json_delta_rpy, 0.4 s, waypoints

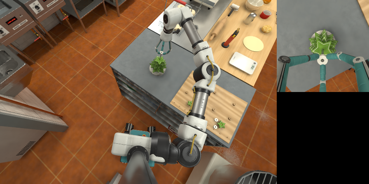R 689 -87 244, 0 1 -100, -100 2 0, 21, tips 0 -17 199, 14 8 199, -15 9 199. Base. Camera 46 2 1024, 36 5 -93, 14 -99 0

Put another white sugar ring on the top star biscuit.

{"arm": {"position": {"x": 0.4, "y": -0.2, "z": -57.5}, "grip": 0.04, "thumb": {"thumb_x": 0.0, "thumb_y": 4.6, "thumb_z": -1.3}, "index": {"index_x": -6.0, "index_y": -4.2, "index_z": -2.4}, "middle": {"middle_x": 6.6, "middle_y": -3.2, "middle_z": -2.3}}}
